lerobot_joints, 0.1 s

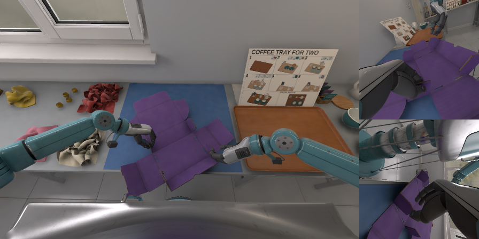R joints 19 61 -50 119 88 -40 -107, 330 -155 887, 52 32 -79, -52 85 -1, 26, tips 16 27 124, 21 68 126, 4 67 125. L joints 39 46 -66 95 87 -46 -23, 371 132 840, -31 -19 -93, -53 85 0, 0, tips 16 -40 123, 22 -52 125, 7 -53 125. Torso joints 382. Base. Head 0 56. Camera 115 0 1426, 56 0 -83, 0 -100 0
{"right_j1.pos": 18.5, "right_j2.pos": 60.8, "right_j3.pos": -50.2, "right_j4.pos": 119.3, "right_j5.pos": 87.9, "right_j6.pos": -39.9, "right_j7.pos": -106.6, "right_grip.pos": 27, "right_thumb_x.pos": 15.5, "right_thumb_y.pos": 26.7, "right_thumb_z.pos": 124.4, "right_index_x.pos": 20.8, "right_index_y.pos": 67.8, "right_index_z.pos": 125.6, "right_middle_x.pos": 4.2, "right_middle_y.pos": 67.5, "right_middle_z.pos": 125.4, "left_j1.pos": 39.2, "left_j2.pos": 46.1, "left_j3.pos": -65.6, "left_j4.pos": 95.1, "left_j5.pos": 87.3, "left_j6.pos": -46.2, "left_j7.pos": -23.2, "left_grip.pos": 0, "left_thumb_x.pos": 16.2, "left_thumb_y.pos": -40.4, "left_thumb_z.pos": 123.3, "left_index_x.pos": 21.5, "left_index_y.pos": -51.7, "left_index_z.pos": 124.7, "left_middle_x.pos": 6.8, "left_middle_y.pos": -52.7, "left_middle_z.pos": 124.5, "t1.pos": 382.3, "forward.pos": 0.0, "left.pos": 0.0, "turn_left.pos": 0.0, "pan.pos": 0.0, "tilt.pos": 56.2}

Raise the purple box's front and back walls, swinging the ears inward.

{"right_j1.pos": 18.5, "right_j2.pos": 60.9, "right_j3.pos": -50.2, "right_j4.pos": 119.3, "right_j5.pos": 88.4, "right_j6.pos": -39.9, "right_j7.pos": -107.3, "right_grip.pos": 27, "right_thumb_x.pos": 15.6, "right_thumb_y.pos": 26.9, "right_thumb_z.pos": 124.4, "right_index_x.pos": 20.8, "right_index_y.pos": 67.7, "right_index_z.pos": 125.7, "right_middle_x.pos": 4.4, "right_middle_y.pos": 66.8, "right_middle_z.pos": 125.4, "left_j1.pos": 39.2, "left_j2.pos": 46.1, "left_j3.pos": -65.7, "left_j4.pos": 95.3, "left_j5.pos": 87.2, "left_j6.pos": -46.2, "left_j7.pos": -23.0, "left_grip.pos": 0, "left_thumb_x.pos": 19.9, "left_thumb_y.pos": -70.1, "left_thumb_z.pos": 107.5, "left_index_x.pos": 18.8, "left_index_y.pos": -32.0, "left_index_z.pos": 113.9, "left_middle_x.pos": 5.1, "left_middle_y.pos": -40.7, "left_middle_z.pos": 117.5, "t1.pos": 382.3, "forward.pos": 0.1, "left.pos": 0.0, "turn_left.pos": 0.0, "pan.pos": 0.0, "tilt.pos": 56.2}
